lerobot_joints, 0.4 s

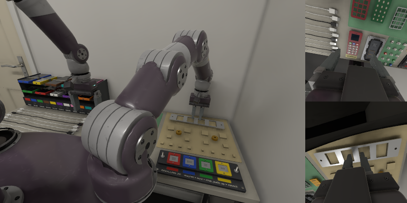R joints 21 59 4 65 1 52 -16, 557 -374 37, 0 1 -100, -9 -100 -1, 26. L joints -20 11 5 130 0 34 20, 332 92 143, 0 0 -100, 0 -100 0, 94. Torso joints 653. Base. Camera -128 -286 438, 88 19 -44, 22 -98 1
{"right_j1.pos": 20.6, "right_j2.pos": 58.8, "right_j3.pos": 3.8, "right_j4.pos": 65.0, "right_j5.pos": 0.5, "right_j6.pos": 52.4, "right_j7.pos": -15.9, "right_grip.pos": 28, "left_j1.pos": -19.6, "left_j2.pos": 11.2, "left_j3.pos": 4.8, "left_j4.pos": 130.3, "left_j5.pos": 0.0, "left_j6.pos": 33.8, "left_j7.pos": 19.6, "left_grip.pos": 100, "t1.pos": 653.2, "forward.pos": 0.0, "left.pos": 0.0, "turn_left.pos": 0.0}

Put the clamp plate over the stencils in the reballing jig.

{"right_j1.pos": 20.6, "right_j2.pos": 59.6, "right_j3.pos": 4.4, "right_j4.pos": 65.0, "right_j5.pos": 0.5, "right_j6.pos": 50.9, "right_j7.pos": -15.8, "right_grip.pos": 28, "left_j1.pos": -19.6, "left_j2.pos": 11.2, "left_j3.pos": 4.8, "left_j4.pos": 130.3, "left_j5.pos": 0.0, "left_j6.pos": 33.8, "left_j7.pos": 19.6, "left_grip.pos": 100, "t1.pos": 653.2, "forward.pos": -0.2, "left.pos": -0.1, "turn_left.pos": 0.0}
